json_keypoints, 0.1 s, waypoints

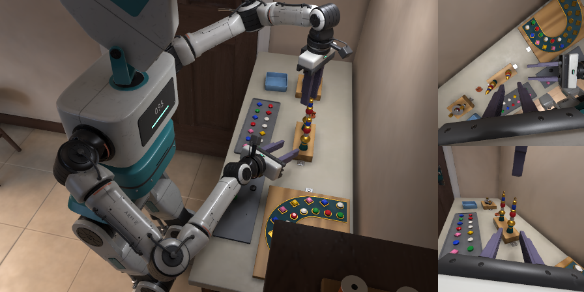R 480 194 99, 37 87 -31, 92 -39 0, 46. L 507 280 248, 0 0 -100, -35 -94 0, 36. Base. Camera 590 -728 990, -25 67 -70, 94 35 0
{"right": {"points": [435.4, 89.0, 136.6, 449.7, 207.0, 99.3, 510.7, 180.9, 99.4]}, "left": {"points": [507.3, 280.1, 368.5, 497.6, 254.4, 248.4, 517.1, 306.5, 248.6]}, "base": [0.0, 0.0, 0.000]}

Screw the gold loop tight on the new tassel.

{"done": true}
